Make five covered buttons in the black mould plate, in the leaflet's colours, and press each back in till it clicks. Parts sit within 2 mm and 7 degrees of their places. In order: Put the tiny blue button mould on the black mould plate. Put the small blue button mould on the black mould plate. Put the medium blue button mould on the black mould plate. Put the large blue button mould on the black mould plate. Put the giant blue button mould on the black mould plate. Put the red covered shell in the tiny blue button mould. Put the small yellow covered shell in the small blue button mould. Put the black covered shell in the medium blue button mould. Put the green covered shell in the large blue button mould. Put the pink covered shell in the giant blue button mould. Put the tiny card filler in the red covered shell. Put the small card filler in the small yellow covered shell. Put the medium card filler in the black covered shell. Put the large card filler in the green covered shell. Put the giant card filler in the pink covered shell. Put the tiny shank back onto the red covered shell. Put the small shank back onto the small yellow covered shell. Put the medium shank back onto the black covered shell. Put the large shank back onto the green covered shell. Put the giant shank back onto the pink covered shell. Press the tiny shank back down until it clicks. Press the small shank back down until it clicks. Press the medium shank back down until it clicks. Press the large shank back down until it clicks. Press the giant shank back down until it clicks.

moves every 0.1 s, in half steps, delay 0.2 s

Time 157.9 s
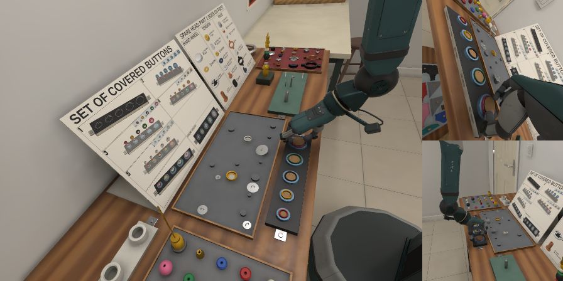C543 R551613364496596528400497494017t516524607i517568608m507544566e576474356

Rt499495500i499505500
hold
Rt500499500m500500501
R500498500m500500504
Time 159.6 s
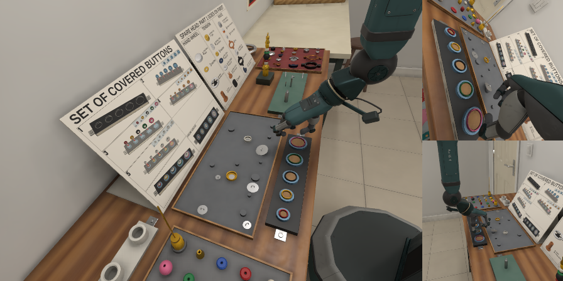C543 R543604361495597524400497494023t516520607i516573608m507544574e582465352

R404500458485506500500
R404500456485506500500
R404500458485506500500
R415500462487508499500
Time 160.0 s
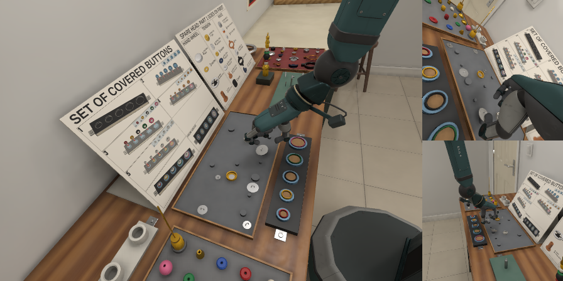C543 R524603353497599514400498497023t516520607i516573608m507544574e580467346

R427500465488506498500
R441498473491506499500
R452498479494504500500
R465500484496504500500
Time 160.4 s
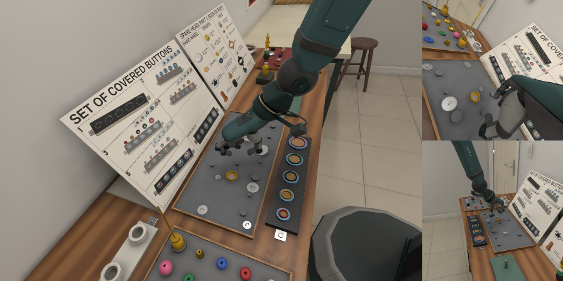C543 R506603345500600504400499502023t516520607i516573608m507544574e575473342

R478500488496502500500
R489502494
hold
R500502500
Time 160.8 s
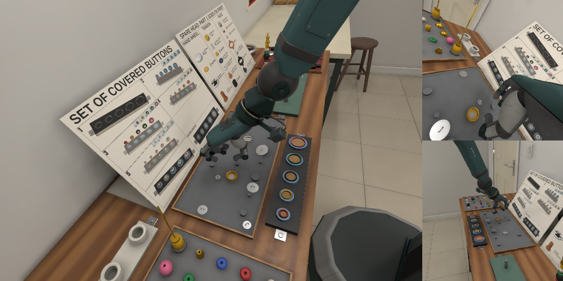C543 R498603341500600500400500505023t516520607i516573608m507544574e573476340

hold
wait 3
R500500500498502501500t502511500i501495500
R498498501496506502500
R496498502494510502500t501504500i501495500
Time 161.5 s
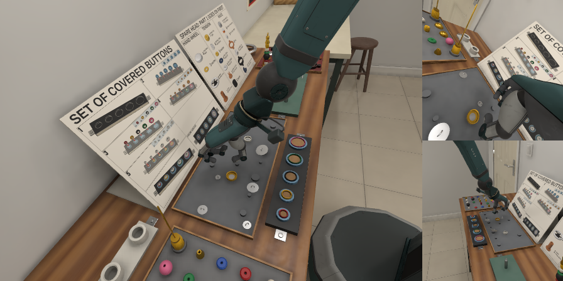C543 R497604341500600500400500505023t516520607i516573608m507544574e573476340

R493498503491512504500i501495500
R491500504489518505500i500495500
R489502505484522504500t500501500
R491510504483524505500t500504500
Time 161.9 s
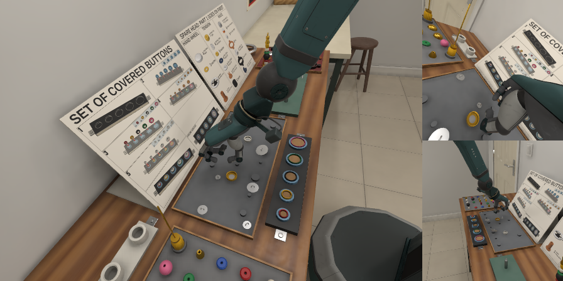C543 R496603341498600496401499511013t518528607i518567608m507544574e572476341

R493516503479526507500t500502499i501497499
R495518504480528508500t500505497i501494497m500500498
R499518503480528508500t500500499i500498499m499500500
R501518502481524506500t500500501i499502501m500500501
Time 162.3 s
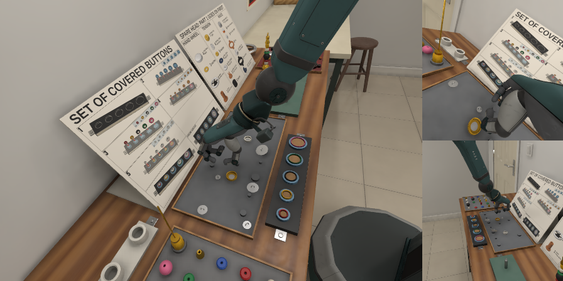C543 R494605341493598484404498529009t518530607i518563608m507544574e571479341

R501516502483520505500t500499501
R501512502487516505500m500500501
R501510502489514505500i500501500
R500508500491510504500
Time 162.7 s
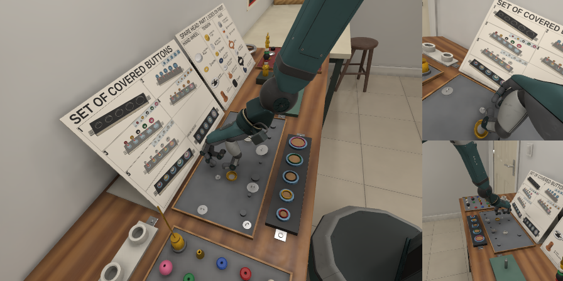C543 R493609341484595472411498545007t518531606i518562608m506544574e569482342

R500506500494506502500
R502502499496504502500
hold
R500500500
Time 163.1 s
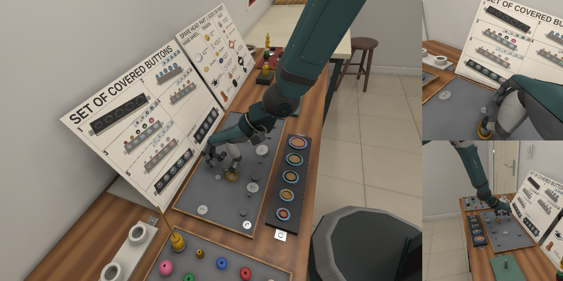C543 R493611340479592467415499552008t518531606i518563608m506544574e568484342

hold
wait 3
R496502495
R491508489500498500500
R493518488
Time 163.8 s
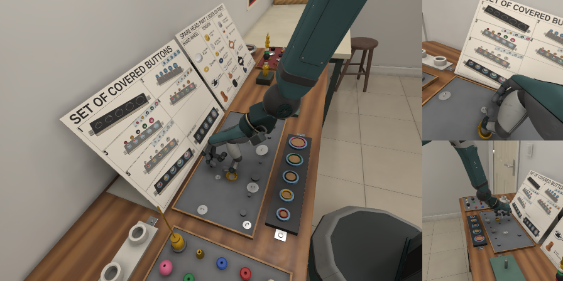C543 R493611340479592467415500553008t518531606i518563608m506544574e568484342

R494524492500498500500
R496524495
R499518498
R500510500
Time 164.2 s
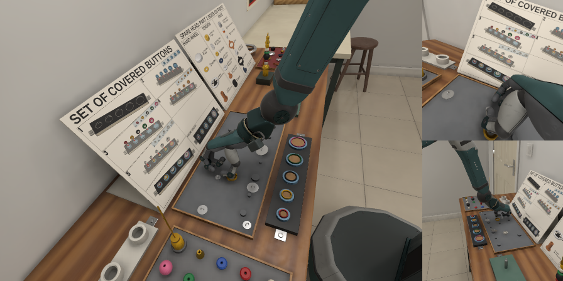C543 R492614338479592467414500552008t518531606i518563608m506544574e567487341

R500504500
hold
Rt500505500i501495500
hold
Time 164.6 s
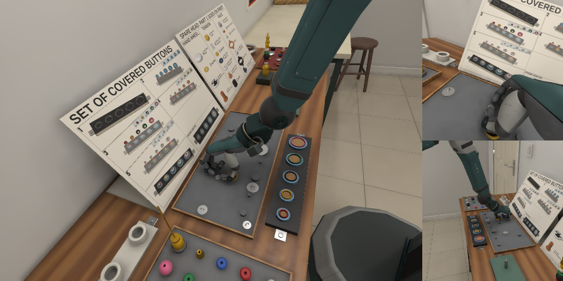C543 R491616338479592466414500552008t518531606i518563608m506544574e566490341

Ri500495500
Ri500495500
Ri500495500
Rt500501500i501495500
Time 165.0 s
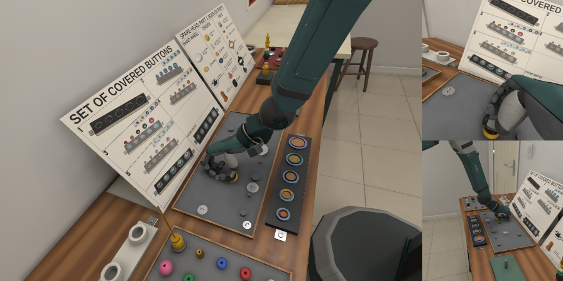C543 R492617338479592466414500552001t518535606i519558608m506544574e566490341

Rt500502500i501495500
Rt500503500
Rt500503500
Rt500501499i500498498m500500499
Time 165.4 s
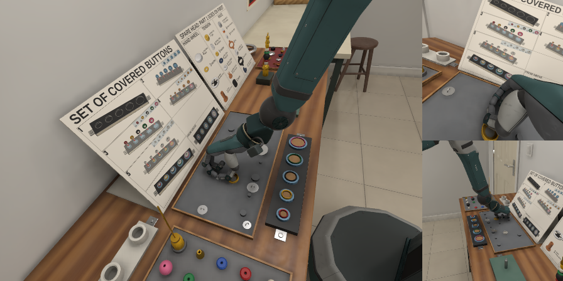C543 R492617338479592466414500552000t518537606i519553608m506544574e566490341

Rt500501498i500497497m500500497
Ri500497498
Rt500503499m500500497
Rm500500497
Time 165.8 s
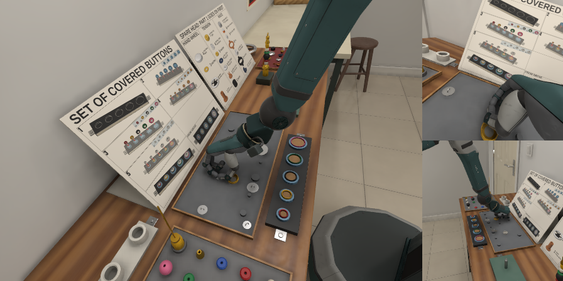C543 R492617338479592466414500552000t518537606i519551608m506544573e566490341

Rm500500497
hold
Rm500500497
R501496502
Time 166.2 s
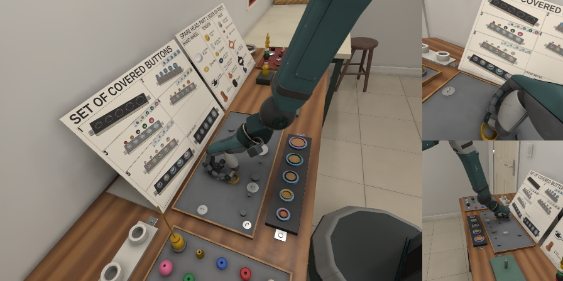C543 R492617338479592466414500552000t518537606i519551608m506544569e566490341

R501488502
R504476498
R507464495500498500500
R521464483501496502500
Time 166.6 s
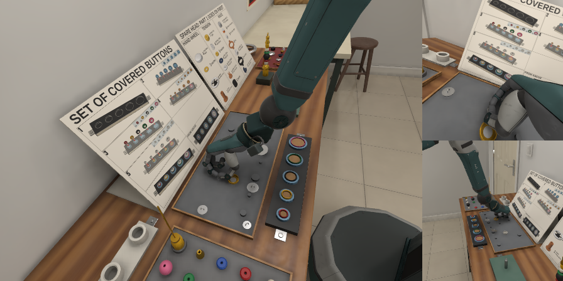C543 R492616338479592467414500552000t518538606i519551608m506544566e566489341

R537470469501494502500
R555480455502490504500
R568490445502486506500
R580498436502484506500
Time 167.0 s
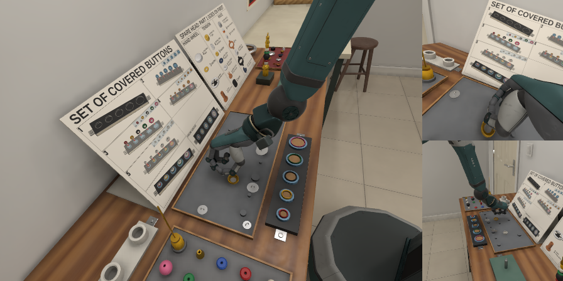C543 R496609335479592466413498550000t518538606i519551608m506544566e569482340

R584500430502482506500
R581502434502482506500
R570500440502484504500
R557502450501486502500
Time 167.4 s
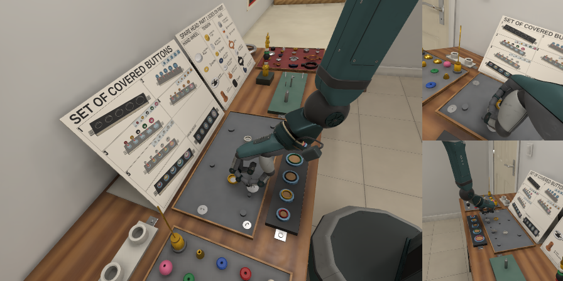C543 R512607323479592466408494540000t517538606i519551608m506544566e572477333

R546504459501488502500
R533506471499492503500
R523506477499494503500m500500501
R514506486
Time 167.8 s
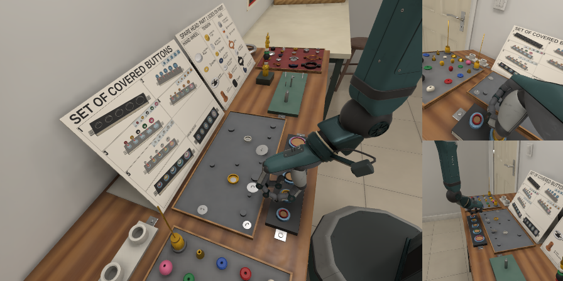C543 R524608313480592465405491530000t517538606i519551608m506544566e573476327

R504504494
Rm500500501
R500502500
hold
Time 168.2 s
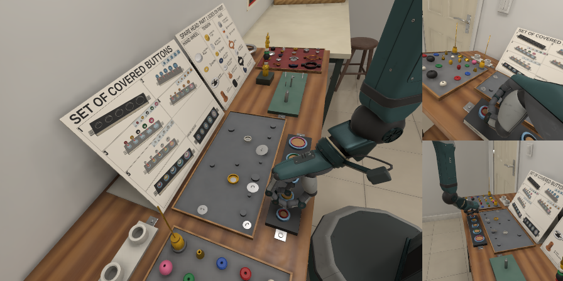C543 R528609310480591465404490527000t517538606i519551608m506544567e573477325

R500500500
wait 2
R498502494500498500500
R495506489
R497512488500498500500
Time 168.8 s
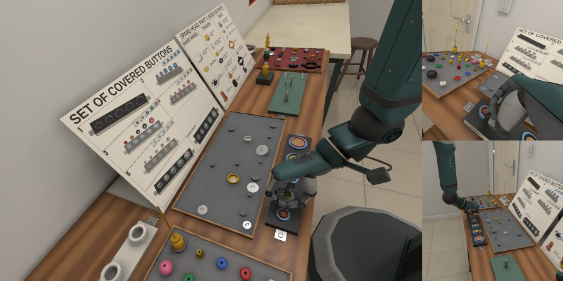C543 R527609310480591465404490527000t517538606i519551608m507544568e573477325

R500516494
R499516498
R500512500
hold
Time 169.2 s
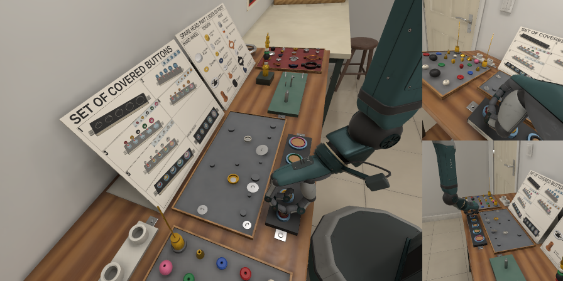C543 R527611308481591464404490526000t517538606i519551608m507544568e571480324

R500502500t500502499i500498499
Rt500501500i500499500
Rt500499500i500501500
Rt500496500i500503500
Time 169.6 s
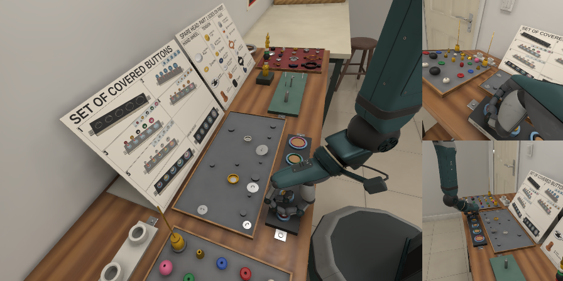C543 R527613308480591464404490526000t517538606i519551608m507544568e571481323

Rt500494501i499505500
Rt500492501i498511500m500500502
R500498500t500498500i499508500m500499503
Rm500500505
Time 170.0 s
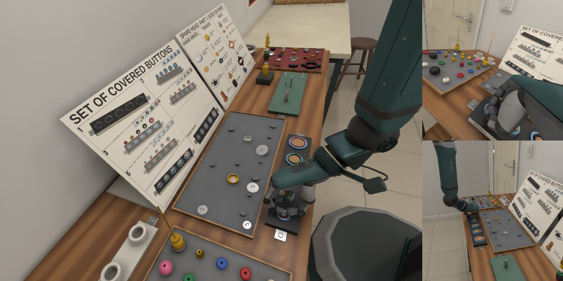C543 R527613308481591464404490526000t517534606i519554608m507544568e571481323

Rm500499503
Rm500500502
R500494500m500501502
R498486501t500499500i500501500
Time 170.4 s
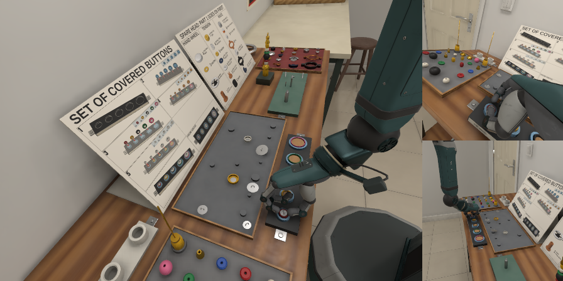C543 R527613308481591464404490526005t517532606i518562608m507543573e571481323

R491478499497504499500
R478476500493506499500
R463480500490512498500t500499500
R452490500488514496500
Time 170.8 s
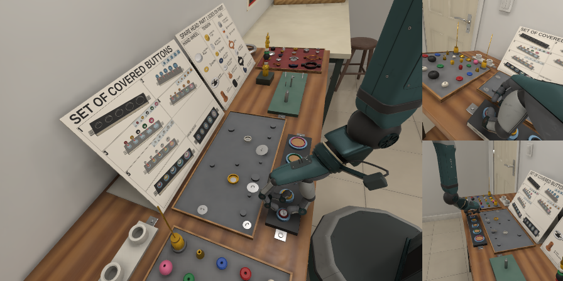C543 R525610308480591463404491528007t517532606i518563608m507544574e572479324

R448496500486516497500
R451500501486516497500
R458504502488514496500
R467508503490510498500
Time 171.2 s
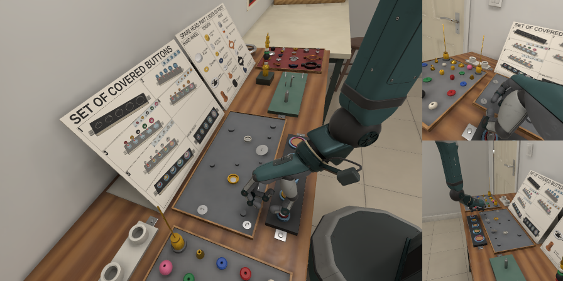C543 R515608307478588457408496538008t517531606i518563608m507544574e572478325

R477512503496506500500
R486512502497504499500
R494510502498502501500
hold
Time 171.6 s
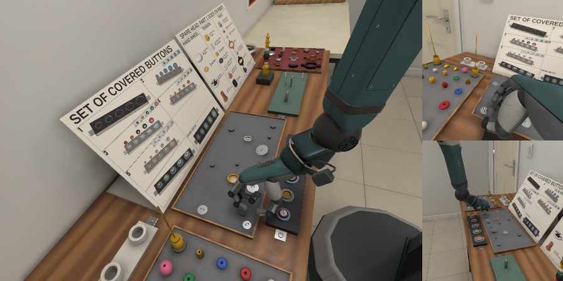C543 R509610307477585453410500544008t517531606i518563608m507544574e570481325

R501502502
hold
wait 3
R498500494
R495504489500498500500
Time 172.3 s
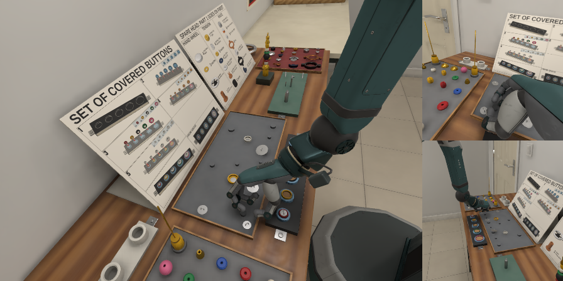C543 R508611307476585453410499545008t517531606i518563608m507544574e570482325

R491510484
R490516482500496500500
R495520487
R498520494
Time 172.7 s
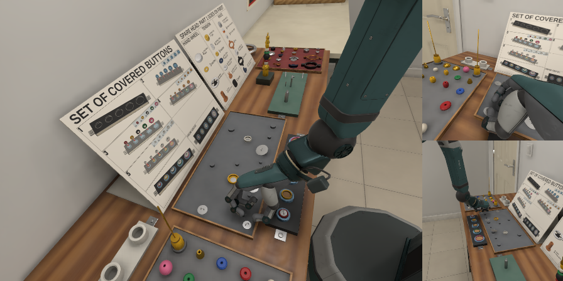C543 R507612305477585452410500543008t517531606i518563608m507544574e569484324

R500516500
R500512500
R500508500
hold
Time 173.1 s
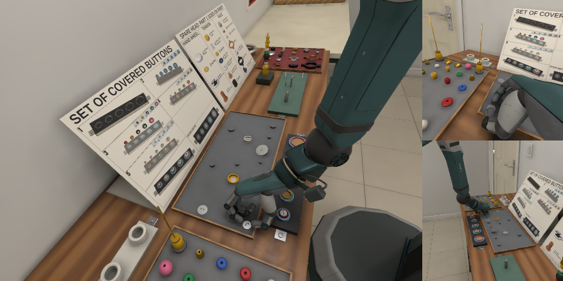C543 R507616304477585452409500542008t517531606i518563608m507544574e568487323

Rt500504501i500495500
hold
Ri501495500
Rt500502500i501495500
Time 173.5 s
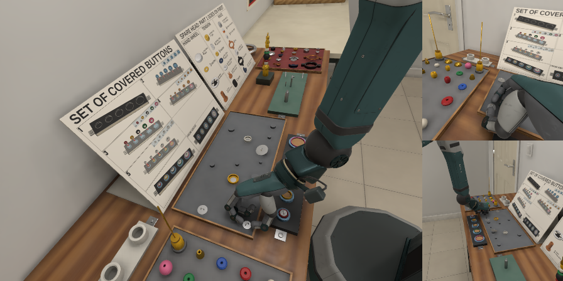C543 R507616304477585452409500542005t518533606i518561608m507544574e567488323

Rt500502500i501495500
Rt500502500i501495500
Rt500499499i500499499
Rt500500498i500498498m500500498
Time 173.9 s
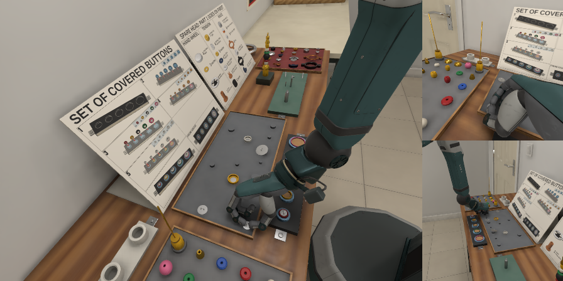C543 R507617304477585452409500542000t518536607i519555608m507544574e567488323

Rt500501499i500498499m500500497
Rm500500497
Rt500504501m500499502
Rt500500501i500500501
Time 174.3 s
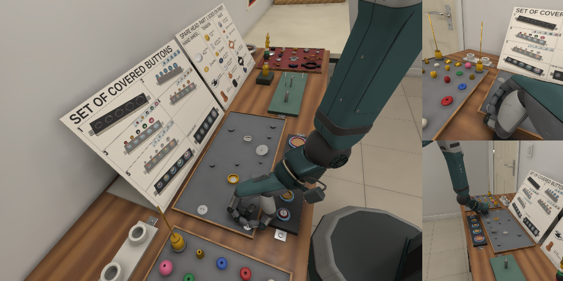C543 R507617304477585452409500542000t518536605i519552607m507544572e567488323

Rt500501499i500498499m500500501
Rm500500497
R500494500t500503499i500497499
R501486502m500500497
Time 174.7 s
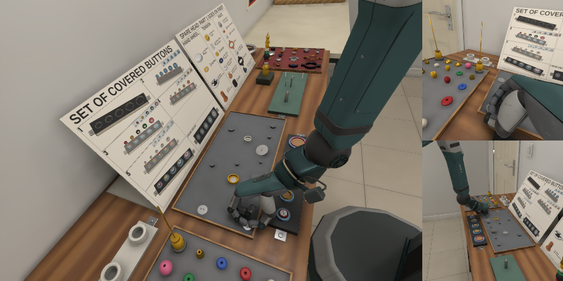C543 R507617304477585452409500542000t518537606i519552607m507543573e567488323

R503474503m500500497
R509466505i501497498m500500497
R523464514501502502500m500500497
R541470526502502504500
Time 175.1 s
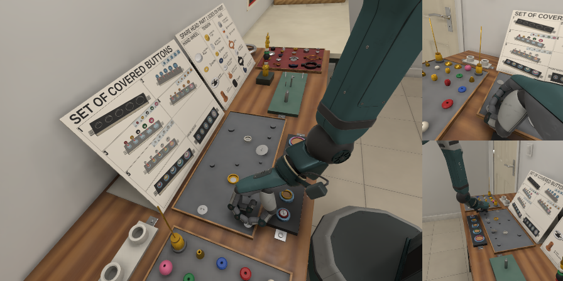C543 R507613304477585452410499543000t518538606i519551608m507543569e568486323

R560482540502504506500
R569492547503504507500
R571498546503504507500
R566502544502506506500
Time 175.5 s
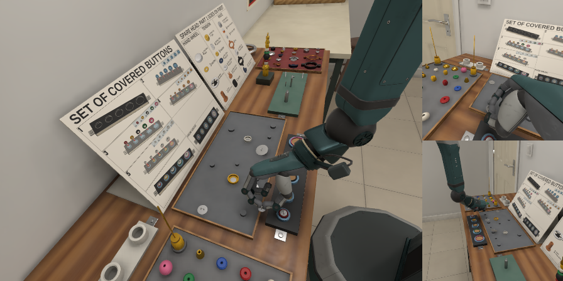C543 R517607311473585454411496545000t518538606i520551608m507543567e571479326

R555504538502506506500
R545504529
R533504521503502503500
R521506515501502502500
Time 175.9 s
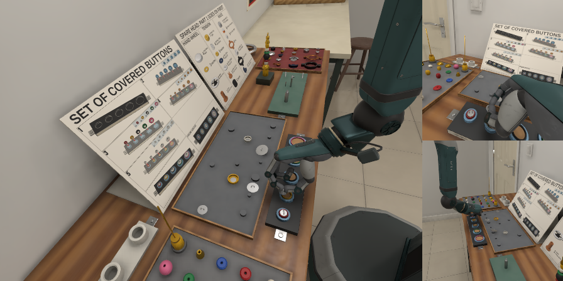C543 R529608319468584457413491548000t518538606i520551608m507543567e571479331

R510506509
R503506503
hold
hold
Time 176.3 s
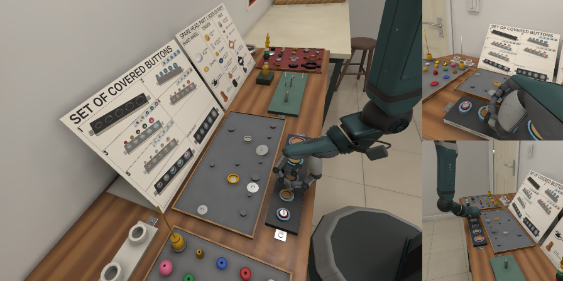C543 R533609322466584458413490549000t518538606i520551608m507543567e570481332

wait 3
R496502495499500503500
R492506492
R492512492497500503500
R496516495495502504500
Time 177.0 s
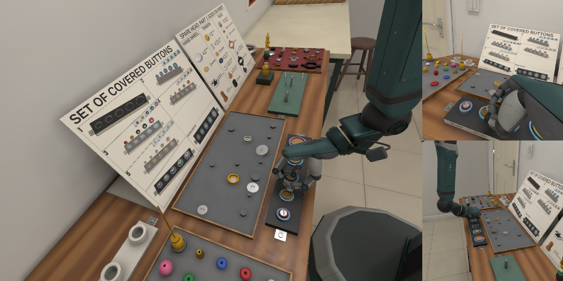C543 R533609321466584457413489549000t518538606i520551608m507543567e569482332

R498516496495502504500
R499512498
R500508500499500503500
Ri500498499
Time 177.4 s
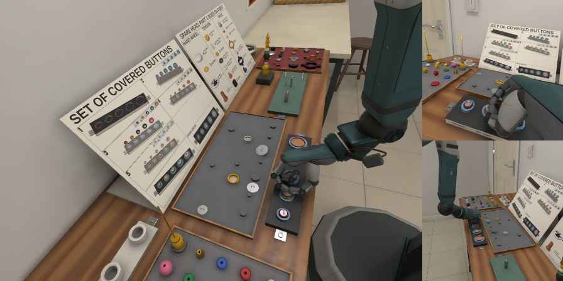C543 R531612320463582456414488550000t518538606i520551608m507543567e567486331

Rt500501500i500499500
Rt500499500i500501500
R500498500t500496500i500503500
Rt500494501i500505500
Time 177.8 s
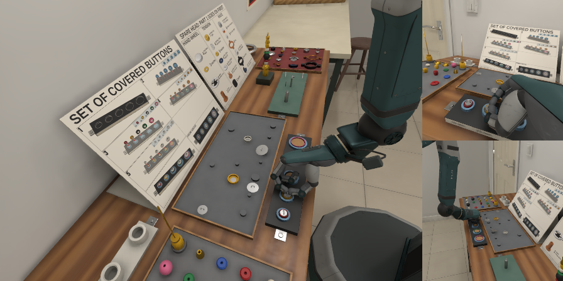C543 R531613320462581456414488550000t517538606i520551608m507543567e566488331

Rt500493501i499510500m500500503
Rt500498500i499508500m500500505
Rm499500506
Ri499501500
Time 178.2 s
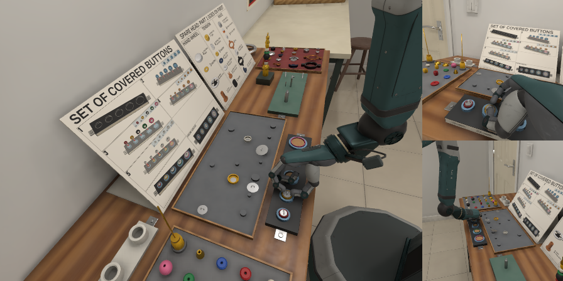C543 R531613320462581456414488550005t517531607i519559608m507543569e567488331

hold
R500492500m500500501
R498484501t500494500i499506500
R485478500506496498500
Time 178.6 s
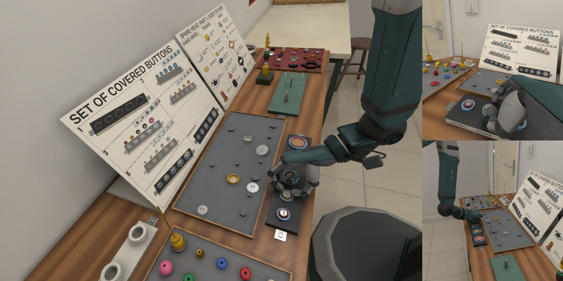C543 R531613320462581456414488550005t517532606i518562608m506543573e567488331

R468476496511492495500
R450482495517488493500
R437488494520484492500
R423494493522482491500
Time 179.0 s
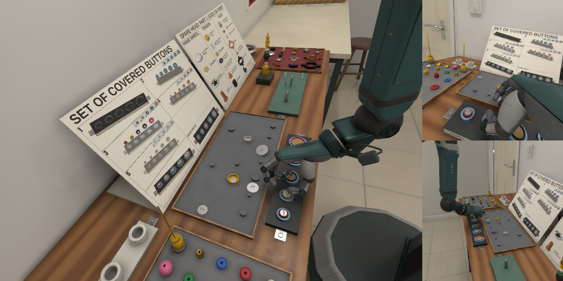C543 R527608320466584458412487546014t517527606i517568608m506543574e569482331

R416496492524480490500
R414498491525478487500
R414496491525476487500
R413496493526476489500
